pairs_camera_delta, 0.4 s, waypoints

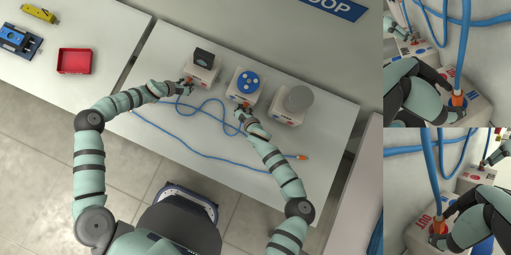R 228 -84 1197, 41 -53 75, -90 -39 21, 17, tips 13 19 104, 13 60 105, 6 37 62. L -19 -194 1214, 25 -62 75, -90 -44 -6, 18, tips 13 -18 104, 13 -60 106, 6 -36 62. Base. Camera 1214, 0 -18 -98

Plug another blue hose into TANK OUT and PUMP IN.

R: position x=+0 y=+27 z=-33 rotation rx=-0.1 ry=+0.8 rz=+3.8 grip=+1 thumb thumb_x=+0 thumb_y=+0 thumb_z=+0 index index_x=+0 index_y=+0 index_z=+0 middle middle_x=+0 middle_y=+0 middle_z=+0 | L: position x=-22 y=+21 z=-33 rotation rx=-0.5 ry=-1.9 rz=-10.0 thumb thumb_x=+0 thumb_y=+1 thumb_z=+0 index index_x=+0 index_y=-1 index_z=+0 middle middle_x=+0 middle_y=+0 middle_z=+0 | base forward=+0 left=+0 turn_left=+0.0
